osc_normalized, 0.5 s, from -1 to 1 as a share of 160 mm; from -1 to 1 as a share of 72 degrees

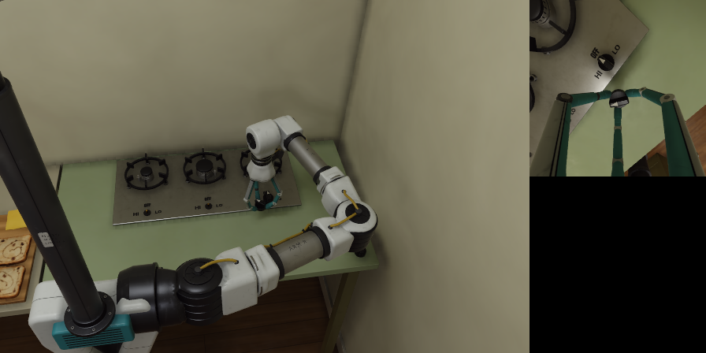R 483 -401 67, -1 0 -100, -99 -14 1, 28, tips 0 -20 198, 19 11 199, -17 10 199. Base. Camera -444 -243 1227, 66 -12 -74, -15 -99 3

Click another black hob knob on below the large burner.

[0.275, 0.731, -0.004, -0.003, 0.004, -0.496, 0.84, 0.000, 0.000, 0.000, 0.000, 0.000, 0.000, 0.000, 0.000, 0.000, 0.000, 0.000, 0.000]
